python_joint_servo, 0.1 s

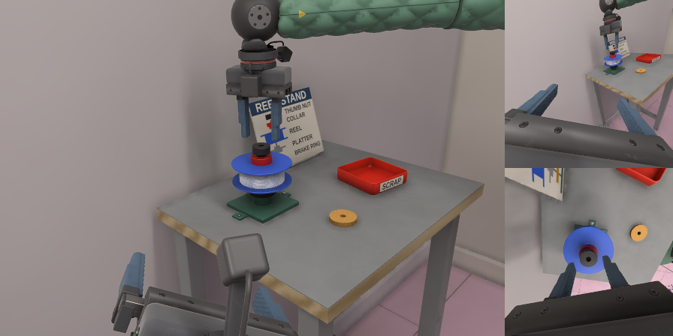R joints -63 146 69 82 -68 88 120, 889 -196 158, 0 0 -100, -97 -24 0, 50. L joints 27 33 0 139 -121 70 -19, 655 214 168, 75 -64 -17, -64 -63 -44, 110. Torso joints 459. Camera 417 439 418, 57 -73 -39, -80 -60 -4
right.servo_j([-1.098, 2.550, 1.208, 1.427, -1.179, 1.543, 2.086])
right.gripper.move(0.050)
left.servo_j([0.471, 0.573, 0.008, 2.429, -2.114, 1.228, -0.338])
left.gripper.move(0.110)
torso.move(0.459)

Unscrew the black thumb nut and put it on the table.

right.servo_j([-1.096, 2.552, 1.191, 1.427, -1.174, 1.529, 2.160])
